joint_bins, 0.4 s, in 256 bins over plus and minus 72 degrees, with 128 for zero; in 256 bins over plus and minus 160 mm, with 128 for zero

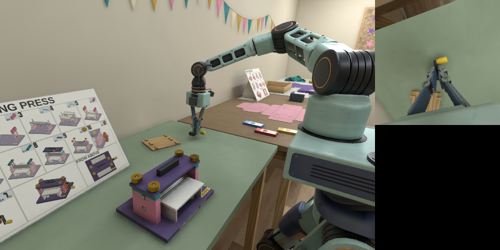R joints 60 72 65 90 109 -66 -66, 546 -191 845, 1 0 -100, -100 3 -1, 7. Torso joints 386. Base. Camera 43 638 1203, 53 -79 -33, -83 -56 3

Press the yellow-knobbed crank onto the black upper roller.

131 122 134 146 127 129 116 0 128 128 128 128
